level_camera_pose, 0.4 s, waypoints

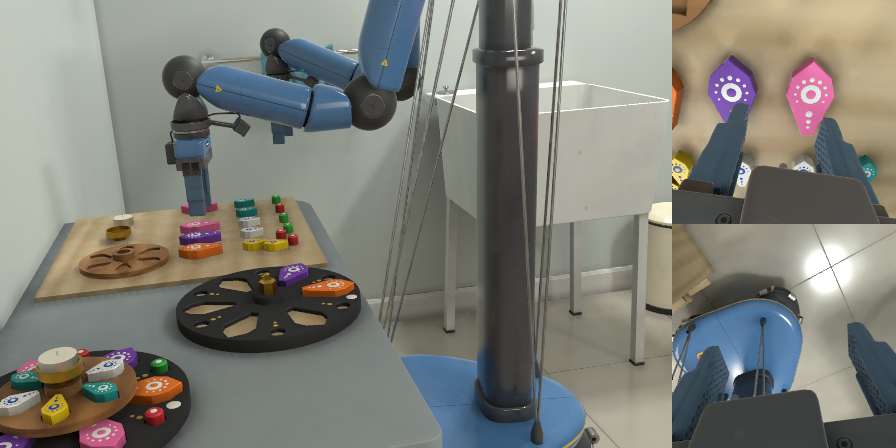R -153 328 1831, 0 100 0, 14 0 99, 94. L -264 342 1265, 0 100 0, -2 0 100, 54. Base. Camera 1207, -2 30 95, 100 6 0
R462582708500600500514500599094 L434586566500600500498500600054 B500500500

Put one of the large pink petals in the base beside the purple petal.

L430590571500600500482500598054
